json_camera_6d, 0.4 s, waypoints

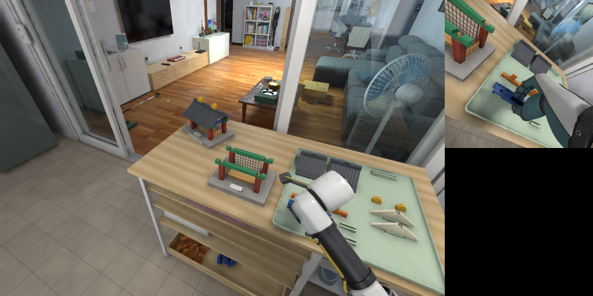R 274 191 650, -1 80 60, 48 -53 70, 11, tips 15 33 124, 24 60 125, 7 60 125, -10 41 57, -22 41 51. Base. Camera 630, 1 -80 -60
{"arm": {"position": [0.274, 0.191, 0.650], "rotation": [-0.879, -0.292, 0.377, 0.476, -0.527, 0.704], "gripper": 0.011, "thumb": [0.015, 0.033, 0.124], "index": [0.024, 0.060, 0.125], "middle": [0.007, 0.060, 0.125], "ring": [-0.010, 0.041, 0.057], "little": [-0.022, 0.041, 0.051]}, "base": [0.000, 0.000, 0.000]}

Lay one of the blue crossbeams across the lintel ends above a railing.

{"arm": {"position": [0.275, 0.191, 0.648], "rotation": [-0.879, -0.292, 0.377, 0.476, -0.527, 0.704], "gripper": 0.000, "thumb": [0.017, 0.048, 0.120], "index": [0.022, 0.053, 0.123], "middle": [0.006, 0.054, 0.122], "ring": [-0.010, 0.043, 0.056], "little": [-0.022, 0.042, 0.051]}, "base": [0.034, -0.001, -0.049]}
